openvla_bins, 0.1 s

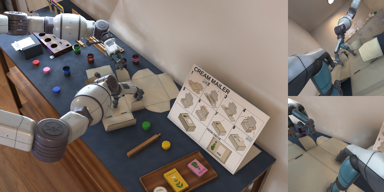R -89 22 1808, -6 57 82, 88 -36 31, 98, tips 21 -3 154, 30 114 155, 6 118 153. L -125 -144 1915, 40 87 27, -33 -13 93, 32, tips 23 -21 136, 24 -94 138, 9 -54 93. Base. Camera 1324, 0 -70 -71

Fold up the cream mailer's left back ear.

128 128 128 128 128 128 179 128 128 128 128 128 128 128 128 128 128 128 128 128 128 128 68 128 128 128 128 128 128 128 128 128 128 128 128
